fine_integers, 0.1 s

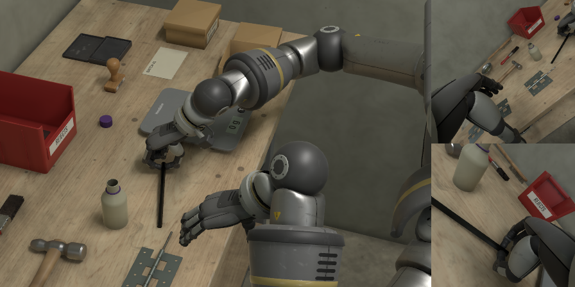R 684 -71 13, 0 0 -100, 96 28 0, 0, tips 15 30 91, 16 47 92, 5 37 56, -8 34 51, -18 33 46. L 462 259 228, 0 0 -100, -100 0 0, 81, tips 13 10 103, 18 -89 104, 3 -90 105, -11 -90 102, -24 -88 86. Camera 281 934 1007, 21 -73 -65, -95 -30 3
68399,-7121,1291,-18793,-25149,40,0,1483,2963,9056,1605,4701,9164,529,3691,5579,-832,3357,5091,-1801,3340,4585,46157,25892,22831,-22211,22217,0,8060,1260,1031,10331,1775,-8901,10426,336,-8951,10525,-1056,-9013,10209,-2359,-8788,8573

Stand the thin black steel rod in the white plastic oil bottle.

68206,-6669,4560,-18777,-25148,44,0,1533,3318,8920,1632,4277,8977,528,3689,5525,-838,3368,5015,-1798,3435,4453,46140,25905,22823,-22213,22217,-1,8060,1260,1031,10331,1775,-8901,10426,336,-8951,10526,-1056,-9013,10209,-2359,-8789,8574
